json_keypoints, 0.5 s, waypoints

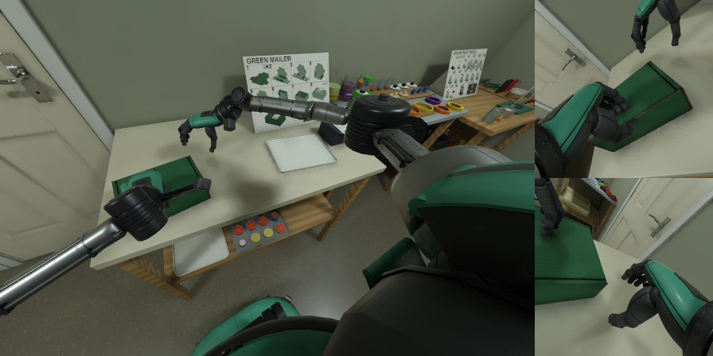R 645 -101 94, 13 25 -96, 51 81 28, 72, tips 15 3 124, 21 90 126, 4 90 125, -13 91 121, -28 92 108. L 487 38 83, 27 2 -96, -96 -6 -27, 28, tips 15 -28 124, 21 -70 125, 4 -71 125, -12 -70 121, -27 -69 109. Base. Head -30 42. Camera 130 -42 485, 55 -37 -75, -50 -87 7
{"right": {"points": [629.6, -131.1, 209.4, 621.9, -138.0, 81.3, 668.6, -63.3, 107.5], "thumb": [15.1, 3.2, 124.2], "index": [21.0, 90.1, 125.7], "middle": [3.9, 90.3, 125.3], "ring": [-12.7, 90.7, 121.3], "little": [-27.9, 92.0, 108.3]}, "left": {"points": [453.8, 35.2, 198.1, 463.8, 36.6, 76.2, 509.7, 39.4, 89.3], "thumb": [15.1, -27.6, 123.7], "index": [20.7, -69.9, 125.3], "middle": [3.9, -70.9, 125.0], "ring": [-12.2, -69.5, 121.2], "little": [-27.2, -68.8, 109.0]}, "base": [0.0, 0.0, 0.000], "head": [-0.524, 0.734]}

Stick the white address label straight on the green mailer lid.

{"right": {"points": [576.9, -273.9, 236.0, 604.4, -253.0, 113.6, 653.8, -204.7, 162.0], "thumb": [15.1, 6.5, 124.2], "index": [21.0, 89.4, 125.7], "middle": [3.9, 88.3, 125.3], "ring": [-12.7, 87.7, 121.3], "little": [-27.9, 90.0, 109.3]}, "left": {"points": [456.4, 35.9, 194.6, 458.6, 36.8, 71.5, 512.5, 40.0, 85.0], "thumb": [14.7, -21.9, 124.5], "index": [21.5, -72.3, 125.1], "middle": [3.9, -72.9, 125.0], "ring": [-12.2, -72.0, 122.1], "little": [-27.3, -74.3, 109.0]}}
